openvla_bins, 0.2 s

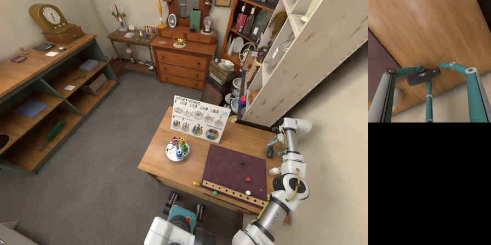R 655 203 929, -3 63 78, 99 -8 10, 49, tips 0 -25 199, 34 20 200, -26 14 201. Base. Camera 1727, -1 -55 -84

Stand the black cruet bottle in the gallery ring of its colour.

128 128 127 128 128 128 50 128 128 128 128 128 128 128 128 128 128 128 128
